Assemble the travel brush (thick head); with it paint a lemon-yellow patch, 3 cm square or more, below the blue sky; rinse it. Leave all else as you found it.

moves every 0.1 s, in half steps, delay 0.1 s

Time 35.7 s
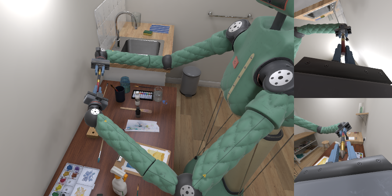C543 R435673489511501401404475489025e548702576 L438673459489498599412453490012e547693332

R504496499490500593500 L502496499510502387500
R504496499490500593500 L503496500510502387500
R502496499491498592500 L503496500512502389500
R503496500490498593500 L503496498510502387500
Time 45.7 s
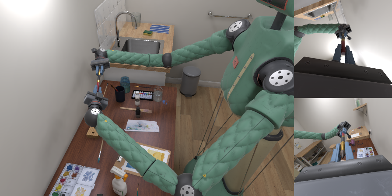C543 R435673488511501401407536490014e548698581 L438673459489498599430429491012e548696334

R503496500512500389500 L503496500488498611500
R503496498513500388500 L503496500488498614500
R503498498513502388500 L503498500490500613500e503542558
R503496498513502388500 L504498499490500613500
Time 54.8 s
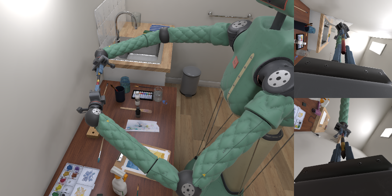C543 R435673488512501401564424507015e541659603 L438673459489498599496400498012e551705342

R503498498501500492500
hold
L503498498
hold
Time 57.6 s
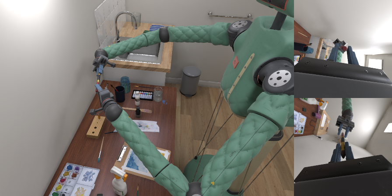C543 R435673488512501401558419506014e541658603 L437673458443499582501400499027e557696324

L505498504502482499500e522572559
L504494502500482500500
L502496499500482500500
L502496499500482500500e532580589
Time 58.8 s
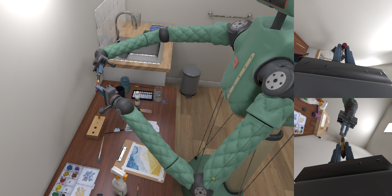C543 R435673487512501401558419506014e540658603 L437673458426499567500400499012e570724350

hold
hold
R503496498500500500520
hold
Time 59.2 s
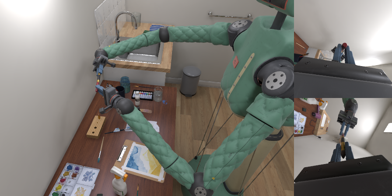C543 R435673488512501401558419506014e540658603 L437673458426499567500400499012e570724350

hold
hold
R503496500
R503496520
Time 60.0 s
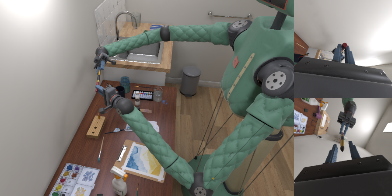C543 R435673500512501401558419506053e545657609 L437673458425499567500400499012e570725350

R511500602516506545506 L504496499
R516504598528508561500 L516498511495504504500
R520506590539510568506 L529498526488508507500
R521506592547508572500 L544498542477514510500
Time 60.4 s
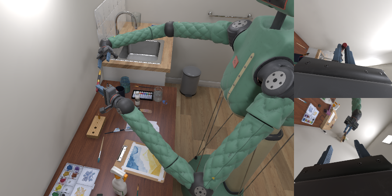C543 R436674520505516401580440494069e554653618 L438674459426500567501400501012e569724350

R521508592551502572507 L557500560470518513500e456450465
R521508594556496571500 L563500568466520515500
R520508597561492572506 L566502571465522516500
R522504596563486568500 L567502570464522515500e444444485
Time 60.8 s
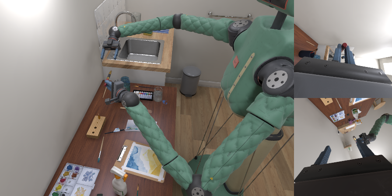C543 R441677541484548414598496480082e569643632 L449674472434509575511403521012e564717344

R523504598566482565506 L566504568464522515500e440440490
R523502600571476562500 L567502570464522515500
R523502600575472556506 L569502568465522514500
R523502600579470548500 L569502568464522515500e438446521
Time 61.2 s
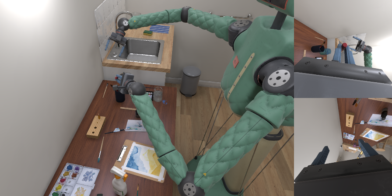C543 R445678563464571440587549506094e584634642 L463675487445523580527414544012e554707341

R523500600581470542506 L566504568464522515500e436444528
R522496599582470536500 L567504570464522515500e437448540
R522498596580468530503 L571506572465522516500e438452551
R520496580574466522500 L572510576466522515500e440454563
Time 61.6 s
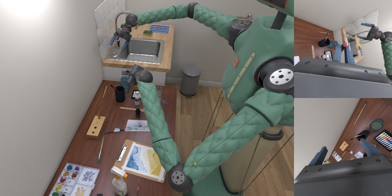C543 R449679586447582477560556557106e596628647 L477677503454540579544433559012e541696347

R516496558565464514500 L572514576467520512500e442456573
R510496537556460508500 L574514579467520512500e445460584
R507496520544460502500 L570518577470518513500e452464589
R506494511540460500500 L569520578472518513500e457468592
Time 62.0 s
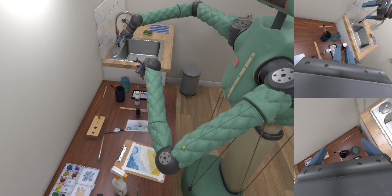C543 R452679600440580501533524591109e602626649 L492680521461555574560455566012e529687361

R504494505536462501500 L570522580474516512500e462470599
R504496502522476499500 L569524578474514512500
L569524578474514512500
L570524577474516509500
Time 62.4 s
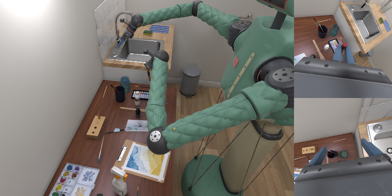C543 R452679602439579504508500600109e603626649 L506686539464566565572475565012e521681381

L566524575476514508500
L564524572477514510500e488468607
L559526566480514510500
L542534546485510506500
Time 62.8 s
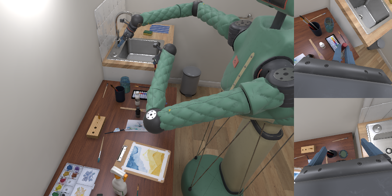C543 R452679602439579504508500600109e603626649 L520692556465575556580492560012e517674404

L528542527491506504500
R502494493501500502500 L514544509
L506536501500500500500
R502496496 L502520496
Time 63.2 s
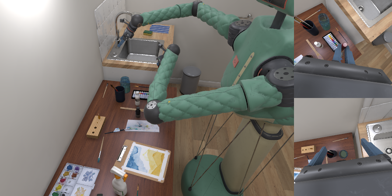C543 R452679602439579505508500600109e602626649 L527703564465578551583500556012e518676414

L503504498
hold
hold
L503520500
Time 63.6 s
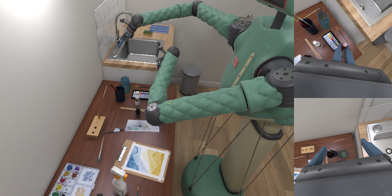C543 R452679602439579505508500600109e603626649 L527705564465579551583500556012e519676414

L503546500
L504570499
L505578496e519534498
L504580495
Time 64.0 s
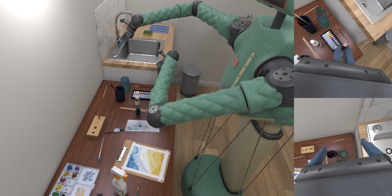C543 R452679602439579505508500600109e603626649 L527714565465579551583500556012e521681413

L504570495
L505550496
L502528496
L496512498
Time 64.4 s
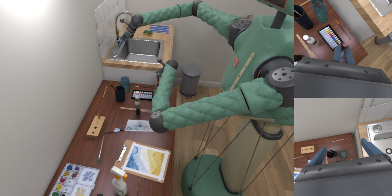C543 R452679602439579505508500600109e602625649 L527731564465579551583500556012e525689411

R503496498 L492502499
L498496491
L508496484
L511496494
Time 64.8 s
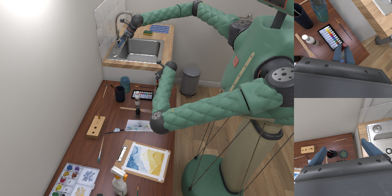C543 R452679602439579505508500600109e603626649 L526732564465579551583500556012e525689411

L508496507
L504496509
hold
hold
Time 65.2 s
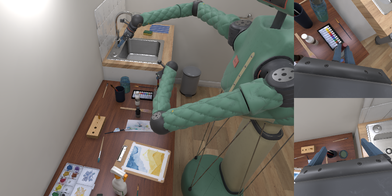C543 R452679602439579505508500600109e603625649 L527732564465579551583500556012e526690411

L502496496
hold
hold
L502470499
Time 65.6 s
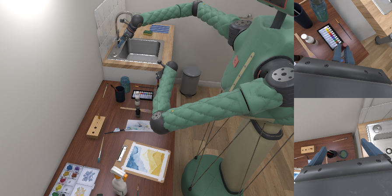C543 R452679602439579505508500600109e603626649 L527732564465579551583500556012e526690411

L502442499e482468513
L503416498
L502404496
L494408489500498500500
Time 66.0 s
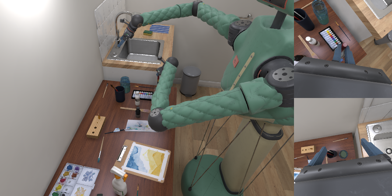C543 R452679602439579505508500600109e603626649 L527721564465579551583500556012e522684412

L485424476500496500500
L464452452500492500500
L447480432497490500500
L437496420497488500500e491488434
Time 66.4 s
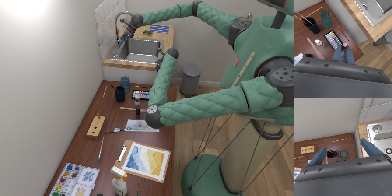C543 R452679602439579505508500600109e602626649 L521705557463579549580500560012e518677404

L436502418499486498500e494490432
L433504418499486498500
L433502418497486500500
L436502418497486500500
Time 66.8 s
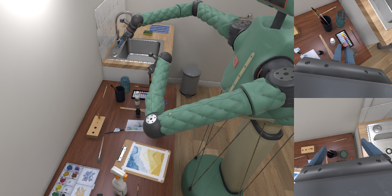C543 R452679602439579505508500600109e603626649 L506706539460580544574500567012e517675388

L435502416499486498500
L434502415499486498500
L434502415497486500500e504488439
L432504413497486500500e506486441
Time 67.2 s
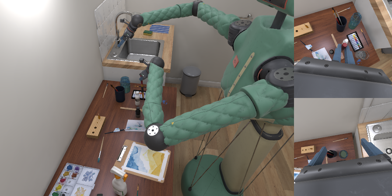C543 R452679602439579505508500600109e603626649 L492707521456581539566500575012e519673372

L434504415499486498500e508488444
L435506414500484500500
L438506414500486503500
L437508412500486503500
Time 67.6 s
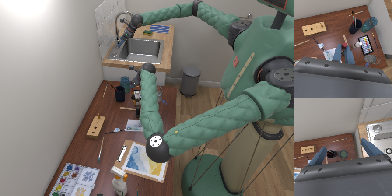C543 R452679602439579505508500600109e603626649 L477709502453582533558500582012e522671357

L437508412501486502500
L440510413501486502500e516496455
L438510411500486503500e516494455
L438508411500486503500e516494458
